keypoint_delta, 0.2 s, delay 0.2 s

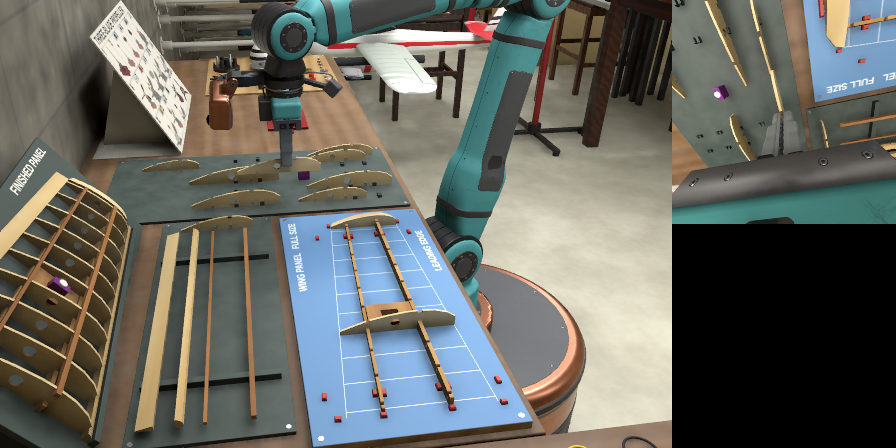R -89 449 1049, -1 100 1, 15 1 -99, 2. Camera 538, 0 49 87, 100 0 0

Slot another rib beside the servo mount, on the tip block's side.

R552501404503501493501500502
